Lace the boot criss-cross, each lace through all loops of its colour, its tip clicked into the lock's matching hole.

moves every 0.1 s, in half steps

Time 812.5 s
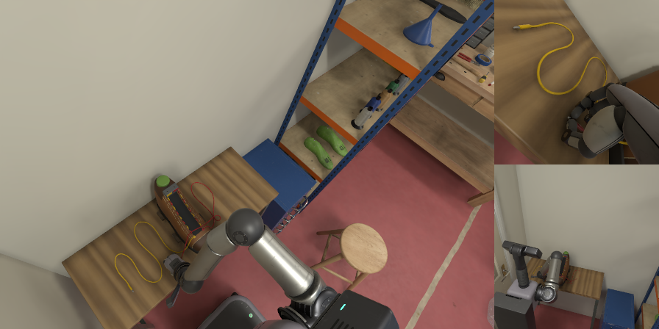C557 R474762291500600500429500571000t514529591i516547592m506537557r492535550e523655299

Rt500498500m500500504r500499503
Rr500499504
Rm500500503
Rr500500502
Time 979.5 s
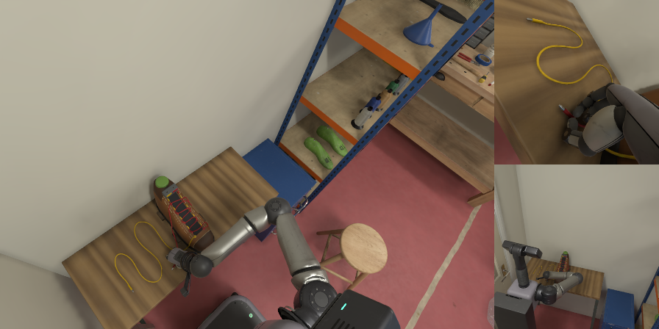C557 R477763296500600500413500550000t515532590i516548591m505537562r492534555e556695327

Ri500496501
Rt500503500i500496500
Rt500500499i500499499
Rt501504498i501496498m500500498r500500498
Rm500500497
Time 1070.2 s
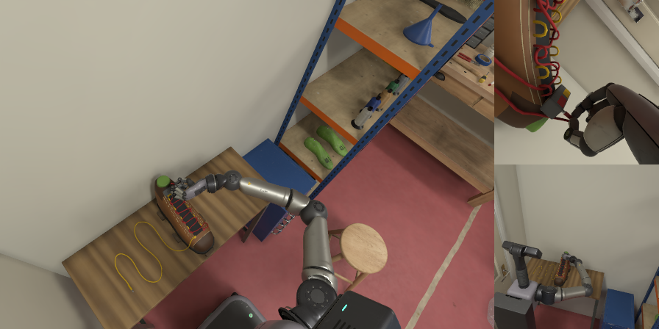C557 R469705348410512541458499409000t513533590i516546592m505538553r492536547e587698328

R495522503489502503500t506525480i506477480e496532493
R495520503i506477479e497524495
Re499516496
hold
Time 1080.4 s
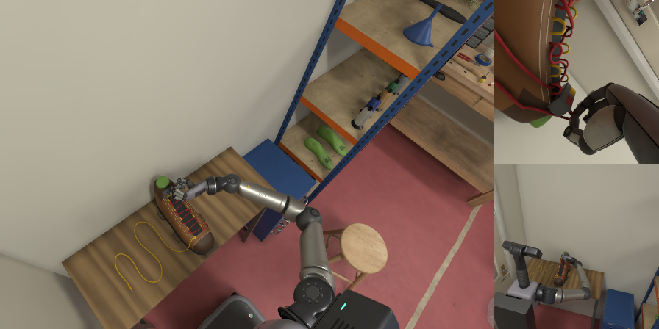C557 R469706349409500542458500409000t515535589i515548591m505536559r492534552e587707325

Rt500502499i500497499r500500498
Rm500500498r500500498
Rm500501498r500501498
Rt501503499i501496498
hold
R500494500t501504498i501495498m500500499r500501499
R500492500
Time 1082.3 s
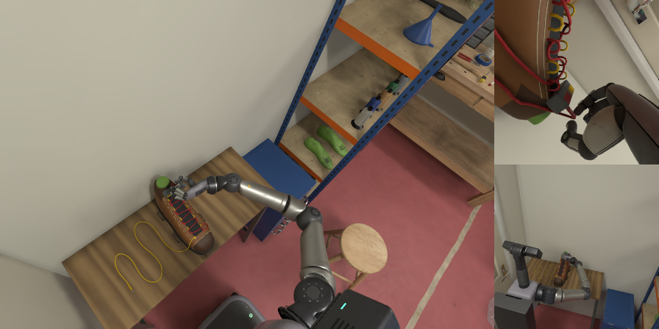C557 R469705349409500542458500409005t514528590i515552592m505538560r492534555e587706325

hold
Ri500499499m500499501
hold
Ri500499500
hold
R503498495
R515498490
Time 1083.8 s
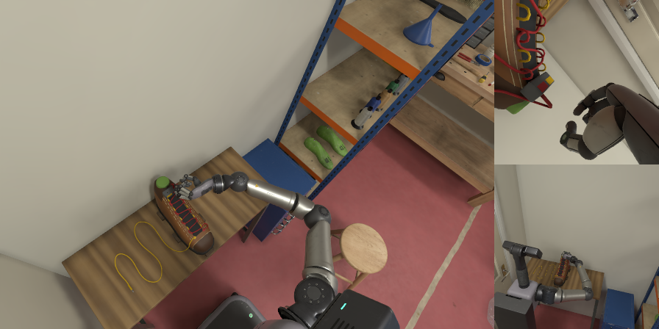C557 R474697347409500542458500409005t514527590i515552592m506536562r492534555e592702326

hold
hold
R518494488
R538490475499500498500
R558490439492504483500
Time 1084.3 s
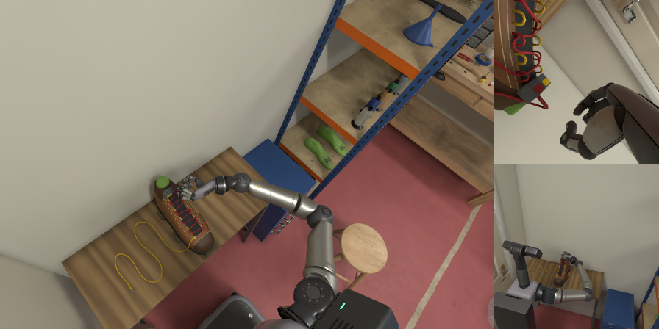C557 R477696345409501542458500409005t514527590i515552592m506536562r492534555e595701325

R567494404485506469500
R556504383478508457500
R540512380475510454500
R526516387473512453500
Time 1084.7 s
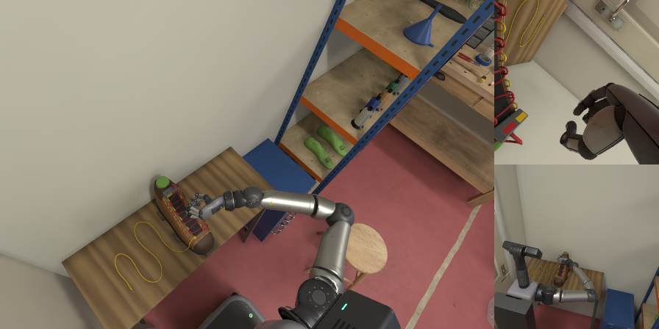C557 R485698328413523544455500411005t514527590i515552592m506536562r492534555e605689323

R509522391470512450500
R490532390467514446500e457452520
R470542386464516441500
R439554388461518438500
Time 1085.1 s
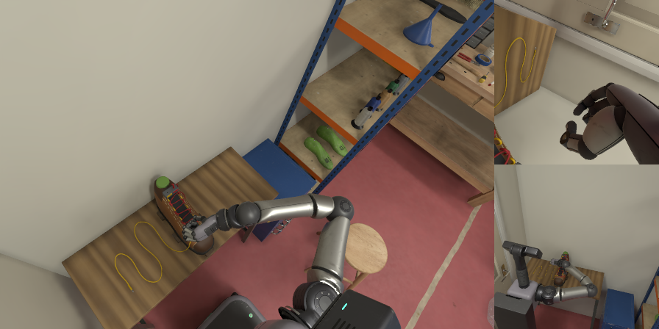C557 R484704311427554542449499414005t514527590i515552592m506536562r492534555e601681325

R407568392455518436500
R380580398453518436500
R363588399451518435500
R357590400451518435500
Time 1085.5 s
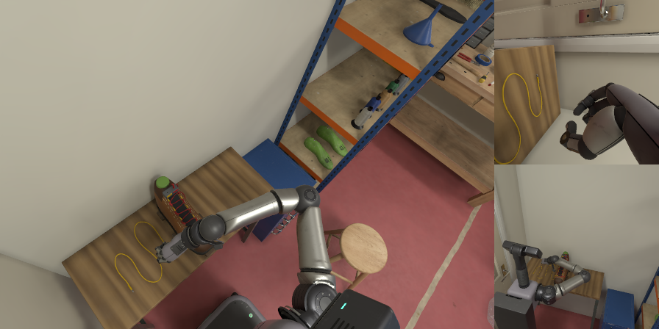C557 R468717296454583531441497419005t514527590i515552592m506536562r492534555e573676330

R355592399451516435500
R355594401453516438500e288550425
R358600404452514440500
R382614416460512450500
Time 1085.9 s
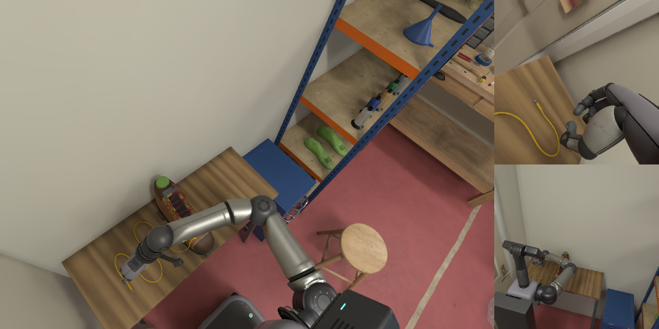C557 R447732282487599511434500425005t514527590i515552592m506536562r492534555e540681321

R414634435468510465500
R451630460480506480500
R479612480
R492576492
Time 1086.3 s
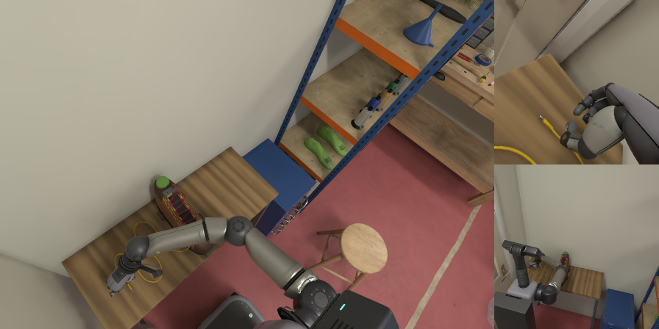C557 R439751275500600500431500427005t514527590i515552592m506536562r492534555e525694308

R499542498
hold
hold
hold
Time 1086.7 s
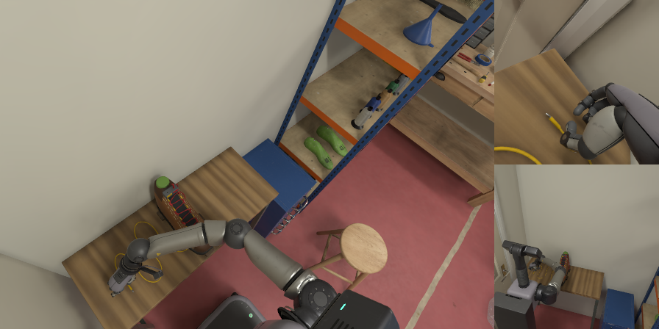C557 R439755275500600500431500427005t514527590i515552592m506536562r492534555e524697307

hold
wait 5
R502508501
R503520503501502498500
R503532505501504498500
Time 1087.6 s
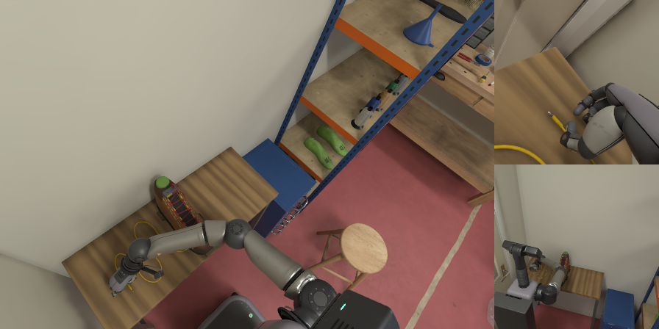C557 R439756275500600500431500428005t514527590i515552592m506536562r492534555e524697307

R503538505
R501536502
R502530501500502500500
R500520500
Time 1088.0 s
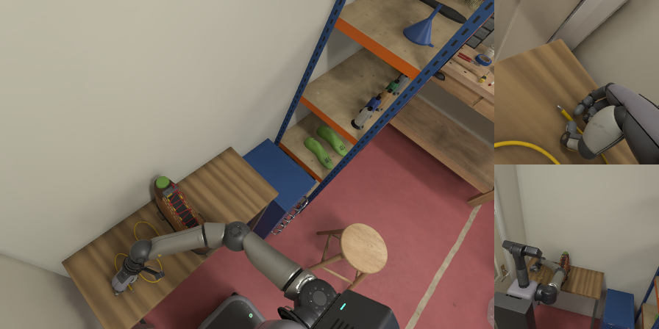C557 R439762276500600500430500429005t514527590i515552592m506536562r492534555e524700306

R500510500
hold
hold
Rt500503500i500496500
Rt500504500i500495500
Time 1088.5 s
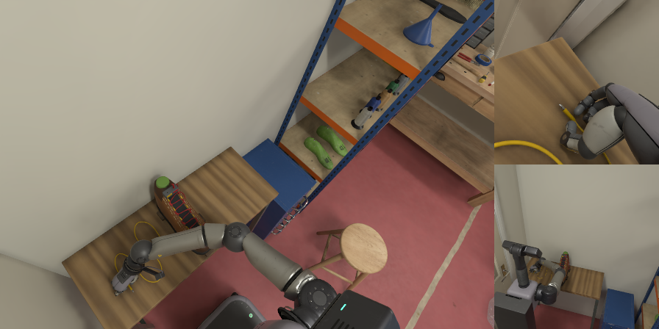C557 R439762276500600500430500429004t514527590i515551592m506536562r492534555e524701305

Rt500504500
Rt500503500i500495500
Rt500503500i500496500
Rt500503500i500496500
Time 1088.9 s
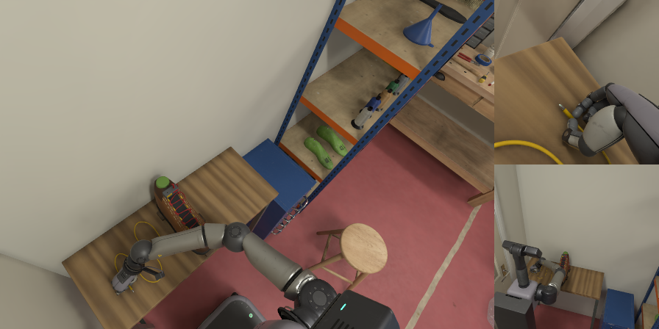C557 R439763276500600500430500429000t514531591i516546591m506536562r492534555e524701305

Rt500500499i500499499
Rt501503498i501496498m500500499r500500498
Rt501504498m500500497
Rr500500497
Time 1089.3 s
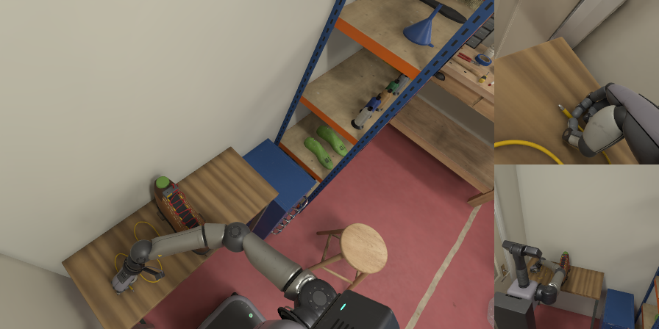C557 R439763276500600500430500429000t515532590i516545591m506536561r492534554e524701305

Rm500500497
Rm500500497r500500498
Rr500500498
Rm500500497r500500498
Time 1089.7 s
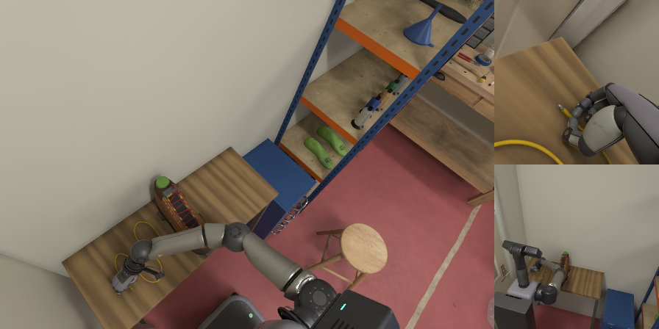C557 R439763276500600500430500429000t515532590i516545591m506537556r492534551e524701306

hold
R501498498r500501498
R501482498
R504462499502496501500
R525434509503478505500
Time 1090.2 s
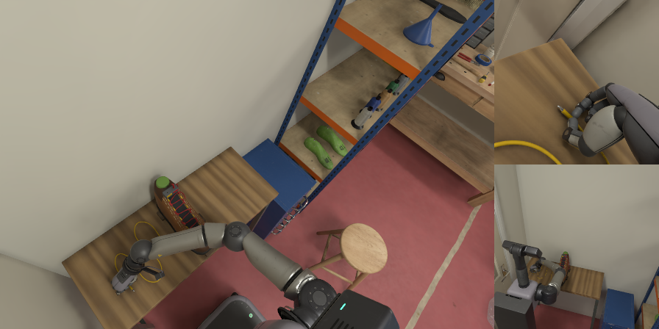C557 R439761276500600500430500429000t515532590i516545592m506537555r492535549e524700306

R549412519504454507500m500501499r499501499
R578404533507424512500
R600404545508404515500
R613410551510390517500
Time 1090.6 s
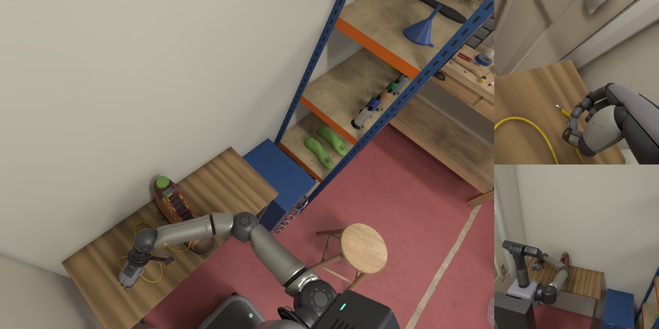C557 R448748280495600503454500411000t515532590i516545592m506537554r491536548e531695313

R618412552510382517500
R620412553510380517500
R622412555509378519500
R621414557511380520500e557468534
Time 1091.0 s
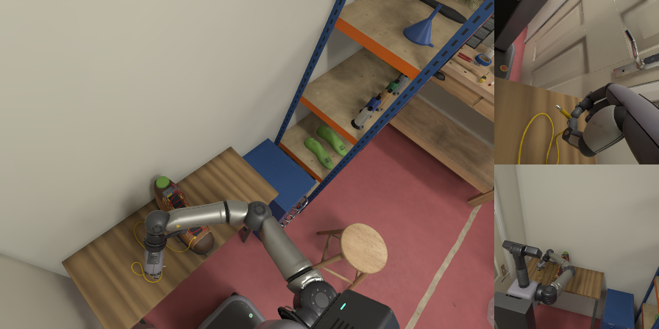C557 R465735288483599502513504401000t515532590i516545592m506538554r491536548e539689320

R620420563511382522500
R610434575512390526500
R596452588508400531500
R581474598505416536500
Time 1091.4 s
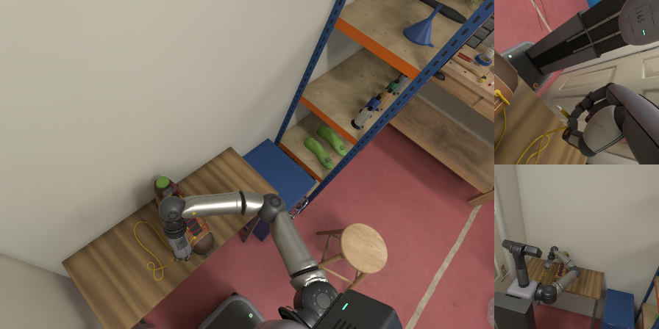C557 R482724299471595494565515425000t515532590i516545592m506538554r491536548e550685326

R567492599502432538500e584486527
R549518581500452531500e571494519
R531538560501470521500e549508511
R519554538e528520505
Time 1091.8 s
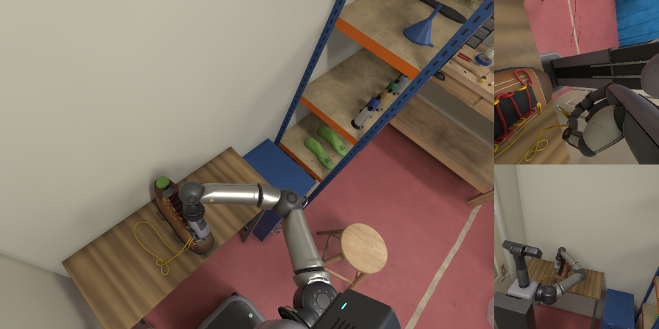C557 R490725312458589483580528448000t515532590i516545592m506538554r491536548e561684329

R510564525501492504500e516522502
R506562518e508524500
R505554514
R504538507
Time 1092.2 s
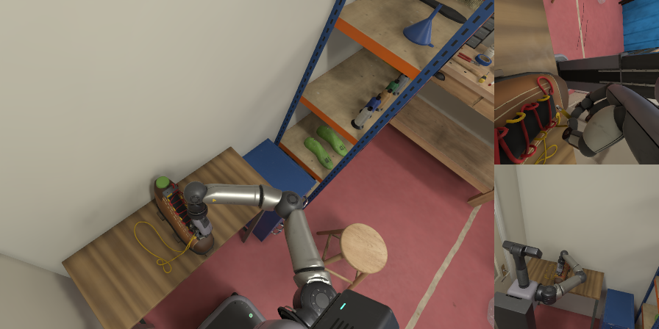C557 R492734316457588482582530450000t515532590i516545592m506538554r491536548e563688329

hold
hold
hold
hold
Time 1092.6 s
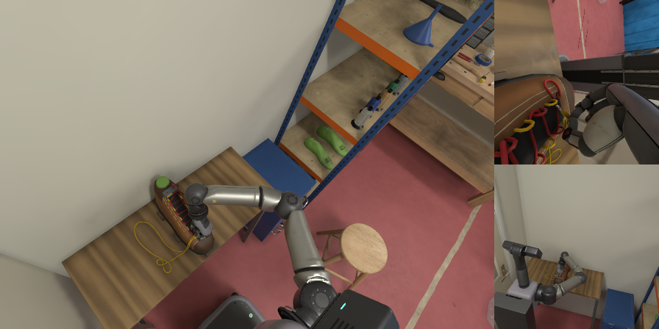C557 R492737317457588482582530450000t515532590i516545592m506538554r491536548e563689329

R501498498
R499498498500502500500
R496502499505508497500
R493506502510516492500
R492510506516524488500
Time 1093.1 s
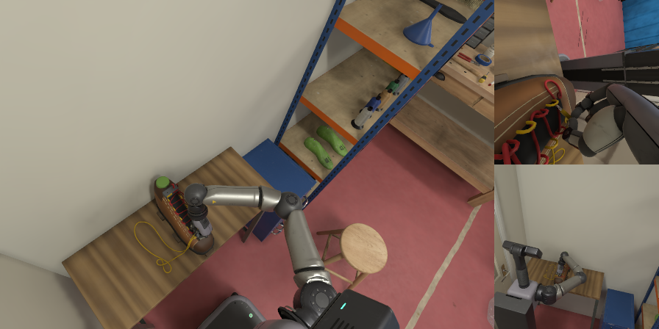C557 R492738317458590486580530448000t515532590i516545592m506538554r491536548e563689329

R495512509520530487500
R497512512523532485500
R501510513522532487500
R504508516518530488500
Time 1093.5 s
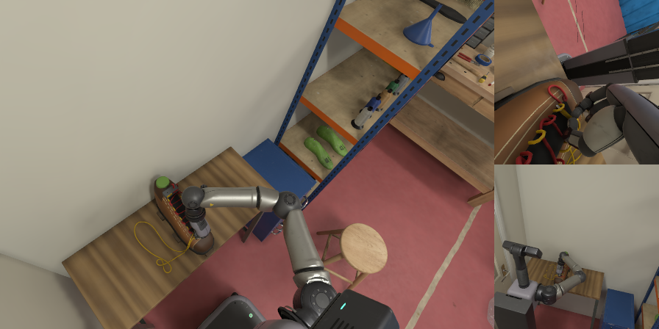C557 R491740320463593503573530438000t515532590i516545592m506538554r491536548e561688329

R506506516515530490500
R507506519513528491500
R508506517510526492500
hold
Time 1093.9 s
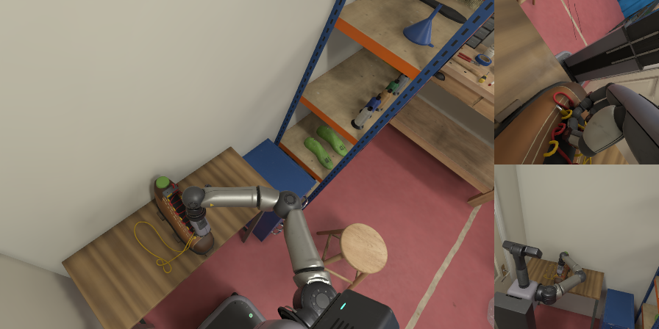C557 R493741323469594514564531430000t515532590i516545592m506538554r491536548e562687329

R503502505503512497500
hold
R500500500500502500500
hold
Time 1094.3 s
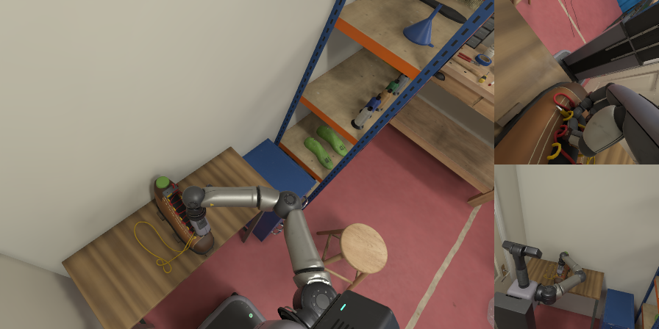C557 R493741324470594516562531428000t514532590i516545592m506538554r491536548e562687329

hold
R501498498
Rt500502499i500498499m500500502r501500502
R501496498t500498500i499503500m500500505r501499504
Rt500496500i499507500r500499505
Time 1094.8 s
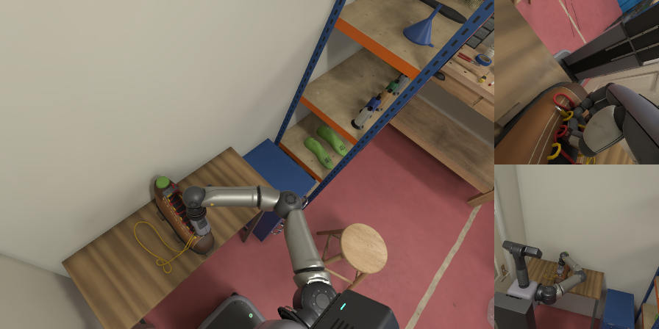C557 R493741324470594515562531428000t514531590i516546591m506537557r492535551e562687329

Rt501495500r500499505
Rt501495500m500500502r500499504
hold
R501496498m500499503
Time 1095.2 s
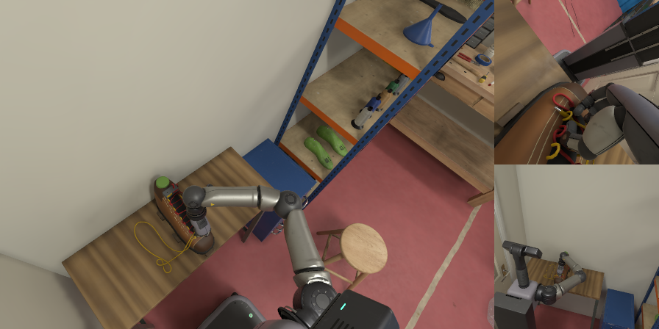C557 R493741324470594515562532428005t514527590i515552592m506537560r492534555e562687329

R503492497
R505484495
R506480493
R506478493
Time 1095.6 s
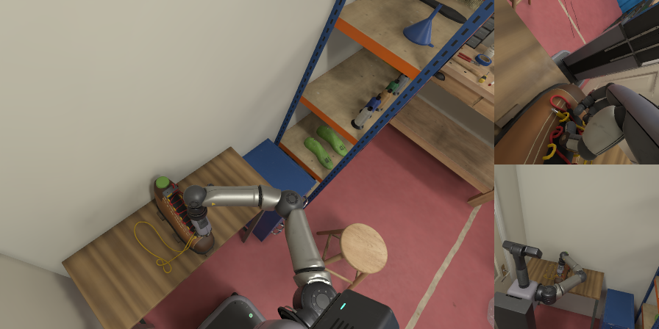C557 R494739323470594515562532429006t515526590i515552592m506536562r492534555e563686329

R503482495t500501500
hold
hold
hold
hold
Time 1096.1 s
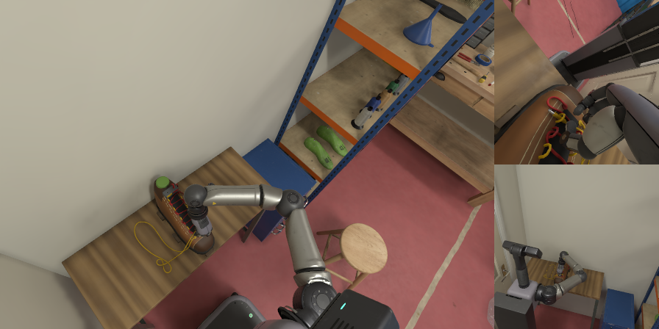C557 R494737323470594515562532428005t515527590i515552592m506536562r492534555e563685329

R510502509494490509500
R520504520486482515500
R523512529480476521500
R521518529480476521500
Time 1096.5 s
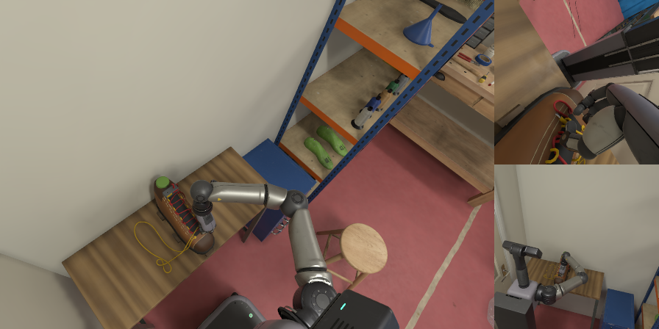C557 R496738326462592506566531432005t515527590i515552592m506536562r492534555e567686330

R509522521485482517500
R499524510
R493518502
hold
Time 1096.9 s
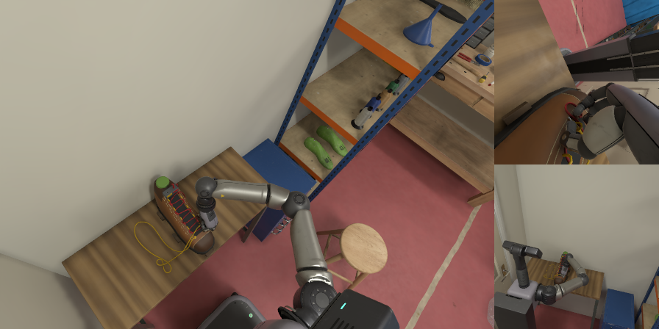C557 R497741328457590499568532434005t515527590i515552592m506536562r492534555e569688330

hold
hold
hold
Rt500503500i501496500
Rt500504500i501495500
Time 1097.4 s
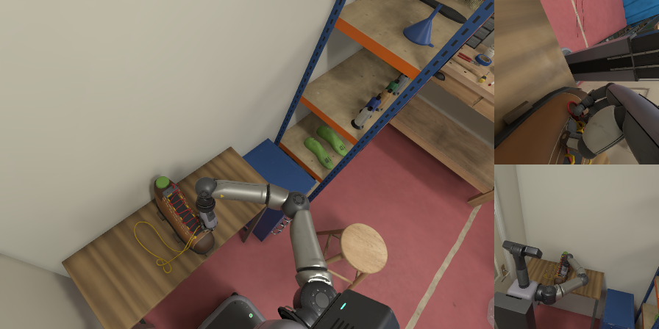C557 R496742328457590499568532434003t515528590i516550592m506536562r492534555e569689330

Rt500504500
Rt500503500i500495500
Rt500503500i500495500
Rt500503500i501495499
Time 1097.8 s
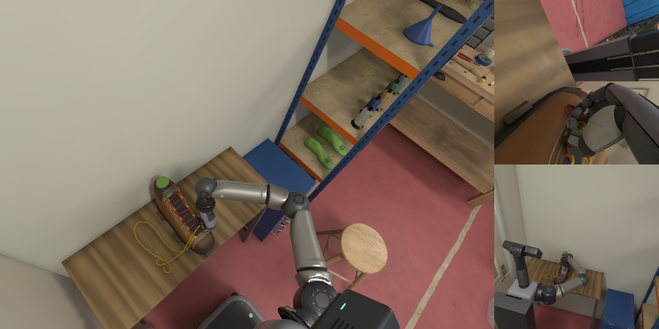C557 R496742328457590499568532434000t515531591i516545592m506536562r492534555e569689330

Rt500498500i501495499
Rt500499500i500499499
Rt500503498i500497498r500500499
Rt501506498i501496497m500500497r500500497
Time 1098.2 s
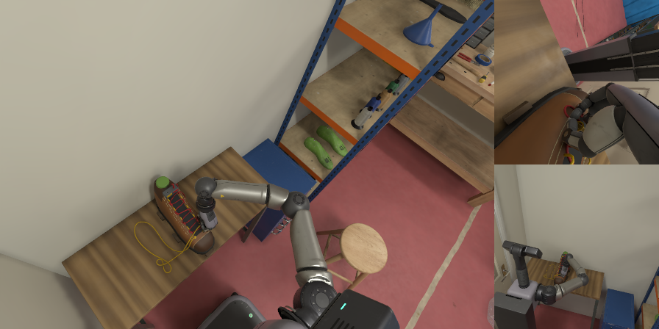C557 R496742328457590499568532434000t514531590i516543592m506536562r492534555e569688330

Ri501496498
hold
Rm500500497r500500498
Rr500500498
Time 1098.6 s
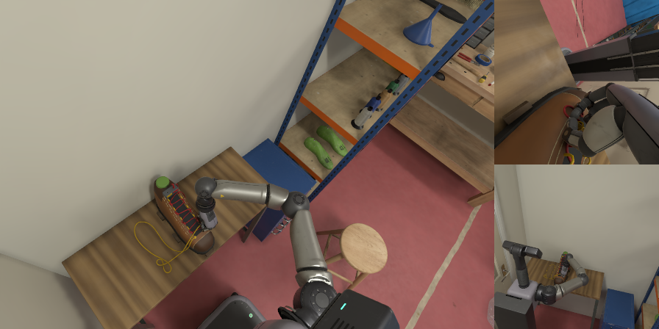C557 R496742328457590499568532434000t515532591i517543592m506537558r492534552e569688330

R501500498m500500497r500500498
R505500503505500497500
R510502511508502492500m500500498r500501498
R514504518511504489500
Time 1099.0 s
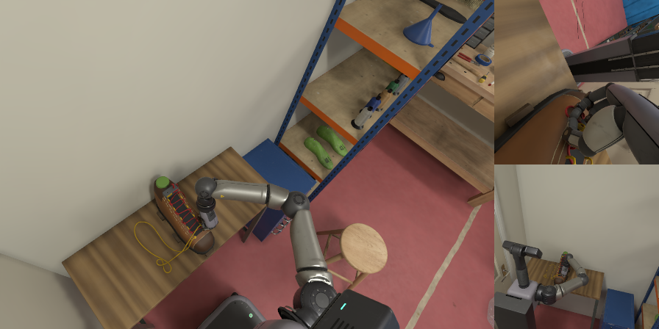C557 R497742329459591501569532435000t515532591i517543592m506537555r492534550e569688330

R517506523514506487500
R520506526
R522508527508504494500m500501499r500501499
R520506526
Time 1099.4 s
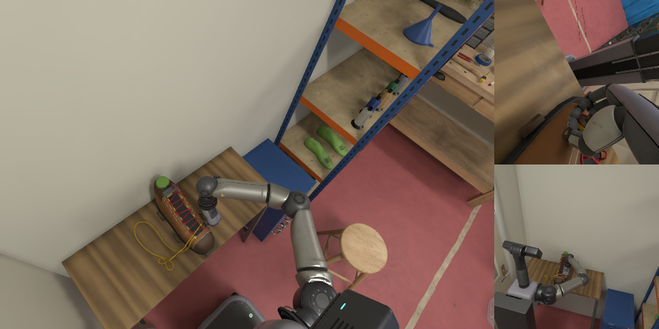C557 R500743333463593507569532435000t515532591i517543592m506537554r492535549e569688330

R517506521
R511502513
hold
hold
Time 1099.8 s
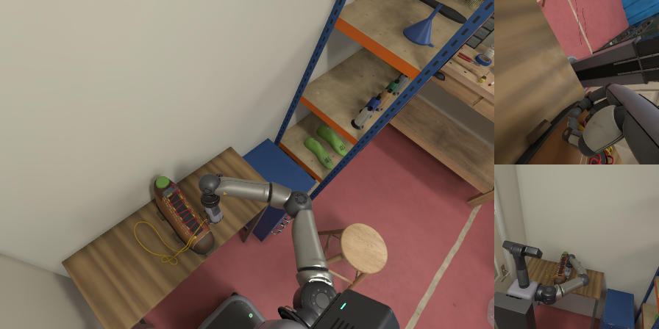C557 R502744336464593508568532434000t515532591i517543592m506538554r492536548e571688330

hold
hold
R516502510498500493500
R533508523495500486500e509508498
R564514546492502477500e508510500
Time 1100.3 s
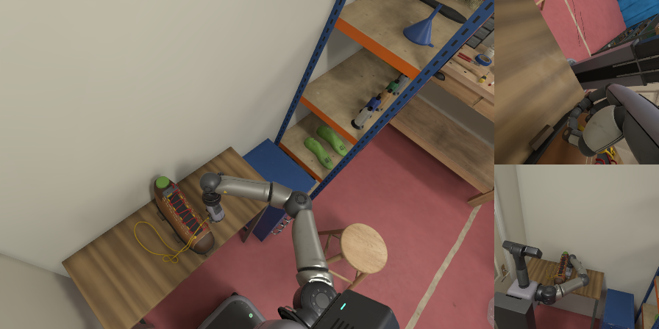C557 R505745338467594506570529434000t515532591i517543592m506538554r492536548e571688330

R591522564488502468500
R612528578486504459500e502500501
R616532579485504455500e483488502
R582542549490502460500e465484501
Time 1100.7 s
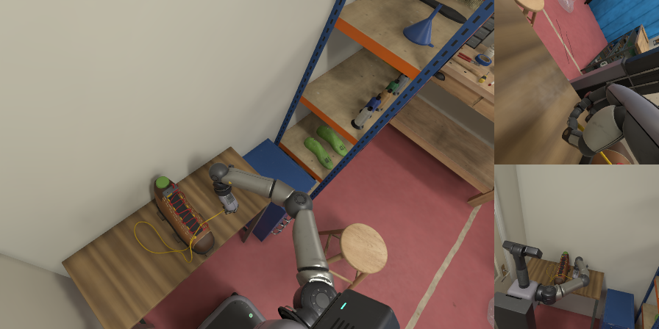C557 R521750349487599499572509431000t515532591i517543592m506538554r492536548e572688330

R538550512496502468500e457494497
R495554480502500478500
R472552464
R471546467504500493500
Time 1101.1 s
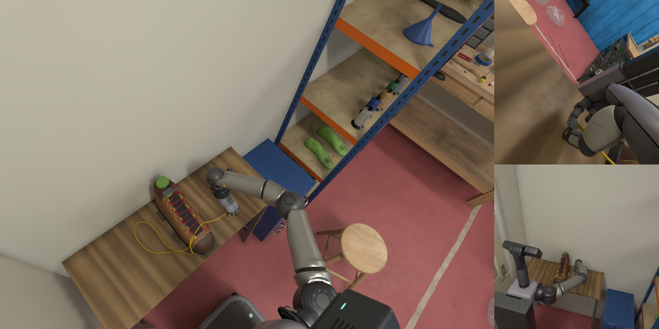C557 R522758348499600499573500431000t515532591i517543592m506538554r492536548e565688329

R481540476
R491526487
hold
hold
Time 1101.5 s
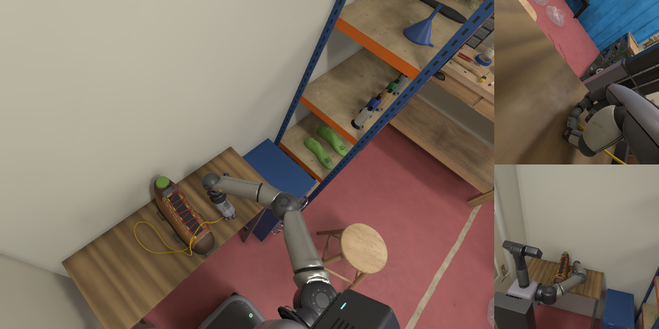C557 R521762346500600500573500431000t515532591i517543592m506538554r492536548e562691329

hold
hold
Rt500503498i500497498
Rt500501499i500499499
Rt500499500i500501500
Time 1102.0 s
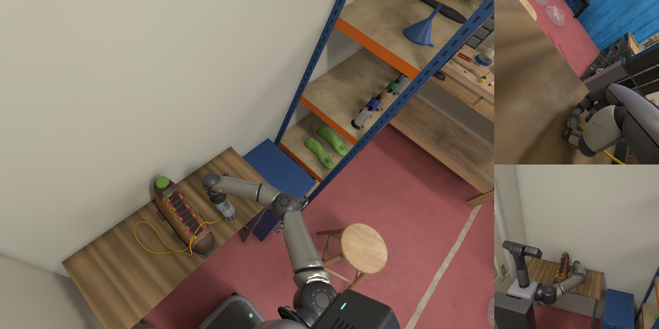C557 R521762346500600500573500431000t515532590i516543592m506538554r492536548e562691329

Rt500498500i500502500
Rt500496500i500504500
Rt500495500i499508500m500499503r500499502
Rt500497500m500500505r500499504
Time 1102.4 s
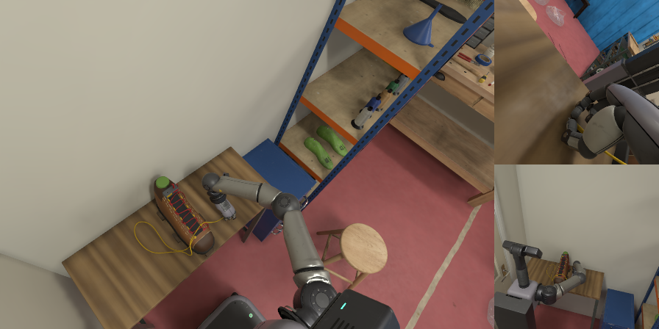C557 R521762346500600500573500431002t515528590i516548592m506537555r492535549e562691329

Rm500499506r500498505
Rm500500505r500499505
Ri499500500
hold
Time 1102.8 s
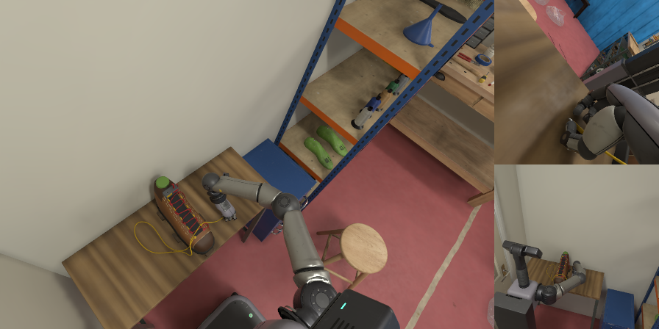C557 R521762346500600500573500431005t515527590i515552592m506537561r492534555e562691329

Rm500500501r500500501
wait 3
R494488492
R487480486
R480478476
R475482470
